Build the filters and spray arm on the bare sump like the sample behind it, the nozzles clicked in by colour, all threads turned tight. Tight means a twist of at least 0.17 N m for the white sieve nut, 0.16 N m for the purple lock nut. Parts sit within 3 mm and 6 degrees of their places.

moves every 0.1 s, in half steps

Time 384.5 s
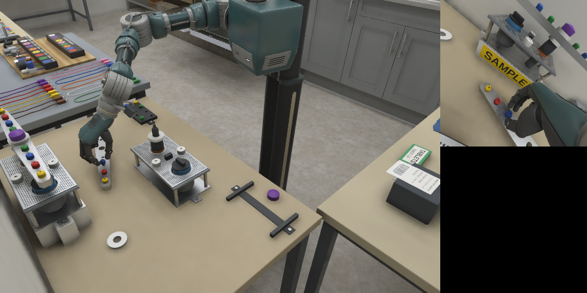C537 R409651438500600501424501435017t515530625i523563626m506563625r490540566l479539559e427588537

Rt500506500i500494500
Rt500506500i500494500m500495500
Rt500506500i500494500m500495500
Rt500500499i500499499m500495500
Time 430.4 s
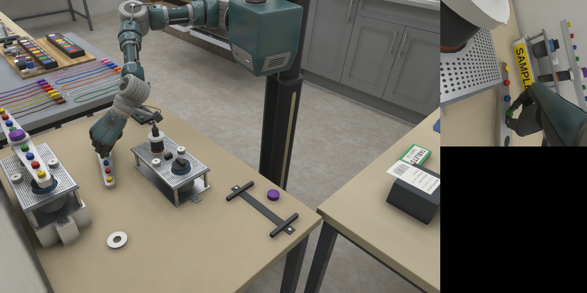C537 R409652447457589516466500406004t515532625i516557626m506545564r490542557l478541551e426579539

R530486538500518500500t501507498i501493498m500500501r500501500l500501501e497486512
R546494558500526500500m500499502r500500502l500500502e495488519
R556496570500532500500m500499503e495494522
R562500578500536500500t501508498i501492498r500499502l501499502e495502519
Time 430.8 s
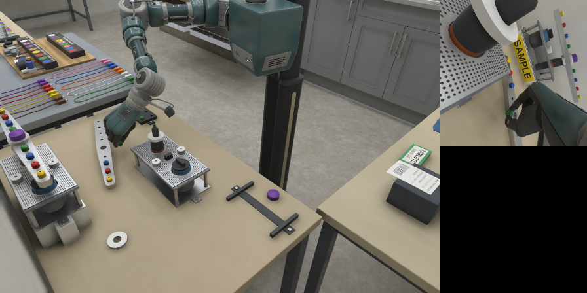C537 R419651460461589523448500414004t515532625i516558627m506544566r490542558l478541553e425577543

R561502579503536500500t501509498r500500501e497506512
R559502578503536500500t502510498i502490497l501500500e498504507
R557512572503534500500t502511497i502489496m500501499r500501499l500501499e500514500
R541518552503526500500i502488496m500501498r500501498l500501498
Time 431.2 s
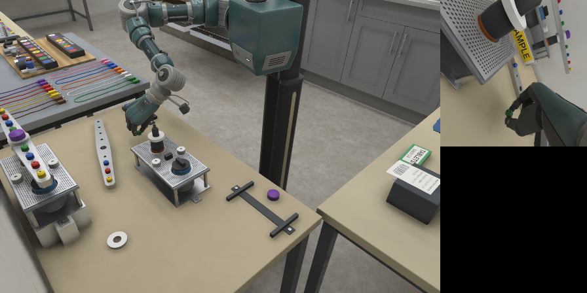C537 R429652474467589531431500428004t516532625i516558627m506544566r490542559l479541553e424578545

R526524530503516500500m500500497r500501497
R513516513m500500497
R508508504500502500500t501509498i501491498m500500499r500500499
Rt501507498i501493498m500500501r500499501l500500501
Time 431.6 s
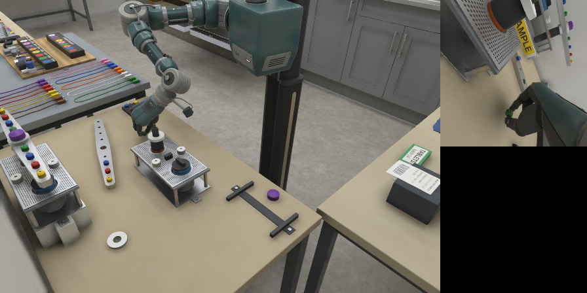C537 R432655478469589534426500433004t516532625i516558627m506545563r490543557l478541552e424581545

R502498499m500499503r500499502l501499502
Rm500499503r500499503
Rm500500503
hold
